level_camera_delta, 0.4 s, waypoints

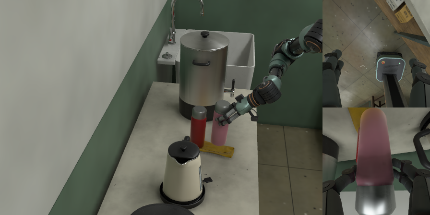R 258 949 1483, -70 66 27, -37 -1 -93, 59, tips 0 -41 145, 12 35 146, -12 35 146. L 473 1034 785, 0 100 0, -57 0 82, 126, tips 0 75 145, 12 -74 147, -12 -74 147. Camera 1161, 0 52 85, 100 0 0

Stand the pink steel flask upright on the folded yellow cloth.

R521538538500502499485t500535489i500471492m500471492 L499500500
